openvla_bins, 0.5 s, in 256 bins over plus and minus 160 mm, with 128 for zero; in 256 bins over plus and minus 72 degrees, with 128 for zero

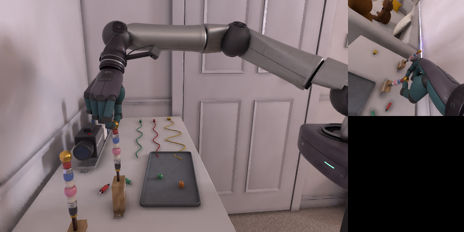R -141 28 557, 0 96 29, -10 29 -95, 6, tips 17 32 106, 18 61 108, 6 44 71, -10 40 63, -21 39 57. Base. Camera 401, 0 -96 -28

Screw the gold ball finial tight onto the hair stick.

129 128 130 128 222 156 0 128 125 130 128 130 130 128 128 125 128 128 125 128 129 126 128 128 128
